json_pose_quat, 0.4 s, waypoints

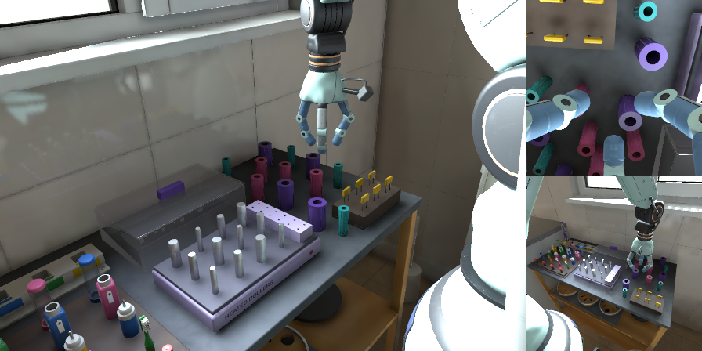R 405 -183 933, 0 1 -100, 42 91 0, 41, tips 0 -31 147, 24 13 147, -24 13 147. Base. Camera -95 445 1272, 66 -60 -46, -69 -72 -5
{"arm": {"position": [0.405, -0.183, 0.933], "rotation": [0.003, -0.213, -0.977, -0.003], "gripper": 0.041, "thumb": [0.000, -0.031, 0.147], "index": [0.024, 0.013, 0.147], "middle": [-0.024, 0.013, 0.147]}, "base": [0.000, 0.000, 0.000]}

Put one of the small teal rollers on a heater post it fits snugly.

{"arm": {"position": [0.450, -0.301, 0.853], "rotation": [0.004, -0.363, -0.932, 0.001], "gripper": 0.036, "thumb": [0.000, -0.027, 0.147], "index": [0.023, 0.013, 0.147], "middle": [-0.023, 0.013, 0.147]}}
